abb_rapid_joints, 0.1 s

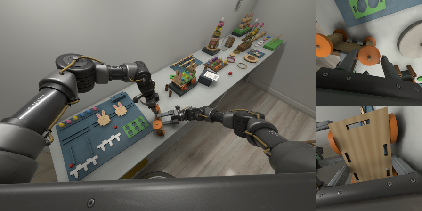R joints 48 24 -93 59 -12 51 -53, 502 -27 72, -8 98 -17, 2 -17 -98, 99. L joints 84 3 -110 72 -57 4 75, 560 5 133, 2 -21 -98, 100 8 0, 65. Torso joints 814. Base. Camera 124 -3 751, 59 -2 -81, -3 -100 0
T_ROB_R: MoveAbsJ [48.4,23.5,-93.2,58.9,-12.0,50.5,-53.2], vmax, fine, tool0;
T_ROB_R: g_MoveTo 99.4;
T_ROB_L: MoveAbsJ [83.8,3.4,-110.3,72.0,-57.0,3.6,74.9], vmax, fine, tool0;
T_ROB_L: g_MoveTo 64.7;
Set_torso [814.5];
Set_base [0.0,0.0,0.0];

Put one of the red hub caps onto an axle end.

T_ROB_R: MoveAbsJ [48.5,23.6,-93.1,59.1,-12.0,50.5,-53.1], vmax, fine, tool0;
T_ROB_R: g_MoveTo 89.5;
T_ROB_L: MoveAbsJ [87.0,7.5,-108.0,78.9,-60.2,3.0,78.2], vmax, fine, tool0;
Set_base [-0.1,0.0,0.0];
